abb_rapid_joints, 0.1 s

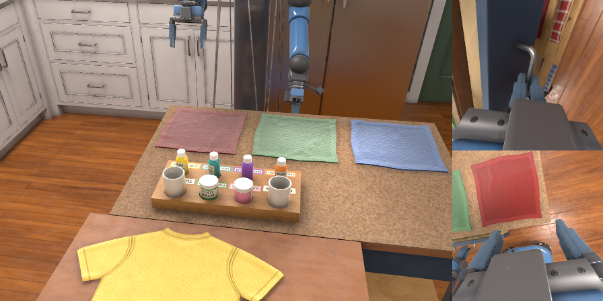R joints -11 3 125 -5 -103 9, 500 -151 1039, 42 0 -91, 0 -100 0, 94. L joints 5 -15 79 5 -28 -97, 420 233 722, 58 0 -81, -81 -2 -58, 10. Torso joints 774. Base. Camera 1826 210 1541, -81 -14 -57, -17 99 -1
T_ROB_R: MoveAbsJ [-11.3,3.1,124.7,-4.8,-103.1,9.1], vmax, fine, tool0;
T_ROB_R: g_MoveTo 94.0;
T_ROB_L: MoveAbsJ [4.5,-15.1,78.9,5.1,-28.4,-97.3], vmax, fine, tool0;
T_ROB_L: g_MoveTo 9.8;
Set_torso [773.6];
Set_base [0.0,0.0,0.0];

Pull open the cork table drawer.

T_ROB_R: MoveAbsJ [-11.5,2.8,125.2,-4.9,-103.2,9.2], vmax, fine, tool0;
T_ROB_L: MoveAbsJ [5.5,-19.4,82.2,6.1,-28.0,-99.5], vmax, fine, tool0;
T_ROB_L: g_MoveTo 5.9;
